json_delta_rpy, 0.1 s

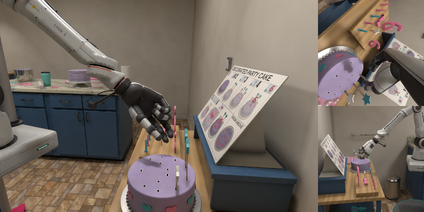R 660 170 1047, 75 -38 -54, 18 90 -39, 49, tips 21 29 177, 34 99 178, 9 99 178, -14 57 94, -30 55 84. Camera 827 -350 1306, -32 91 -28, 94 33 2

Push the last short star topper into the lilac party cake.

{"arm": {"position": {"x": -4.3, "y": 9.1, "z": 0.0}, "rotation": {"roll": 1.0, "pitch": -0.4, "yaw": -2.2}, "grip": 0.22, "thumb": {"thumb_x": 0.0, "thumb_y": 3.2, "thumb_z": 0.0}, "middle": {"middle_x": 0.1, "middle_y": -3.1, "middle_z": 0.0}}}
